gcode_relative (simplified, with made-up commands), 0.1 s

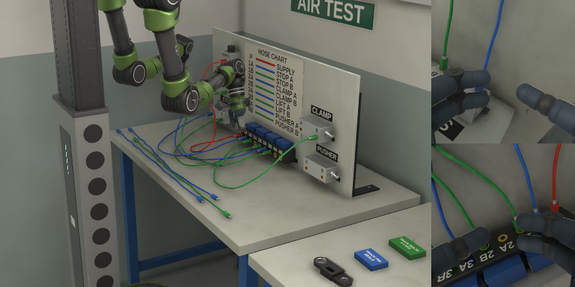R 485 -4 959, 15 24 -96, 21 94 27, 24, tips 0 -21 130, 12 20 130, -12 20 130. L 468 405 979, 11 -37 -92, -23 89 -39, 24, tips 0 21 129, 12 -20 130, -12 -20 130. Base. Camera -681 -2018 1776, 44 83 -35, 88 -47 -1

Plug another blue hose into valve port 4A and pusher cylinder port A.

T1 G91 G1 X-3.2 Y-5.1 Z1.1 A0.7 B-0.7 C-2.0 S24.0
T2 G91 G1 X-6.6 Y1.9 Z0.8 A0.2 B-0.1 C2.0 S23.9
